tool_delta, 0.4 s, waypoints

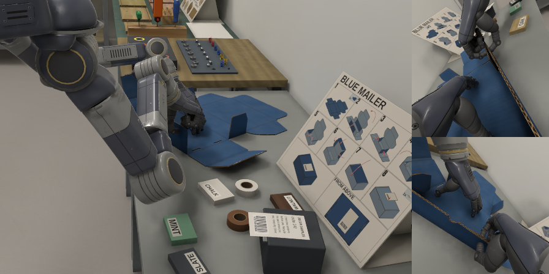R -30 600 1192, 0 100 0, 75 0 66, 2, tips 15 33 107, 20 53 103, 6 46 69, -10 40 59, -21 39 54. L -41 639 1321, 2 100 -1, -76 3 64, 96, tips 14 20 119, 21 -113 120, 4 -114 121, -12 -114 117, -28 -111 98. Base. Camera 649, 3 45 89, 100 -7 0

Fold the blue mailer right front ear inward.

R506498502500500500501t503500499i500503502m500500496r500500499l500501498 L500502511496501499500t501495501i500500500m500506502r500500500l500499499 B500500500
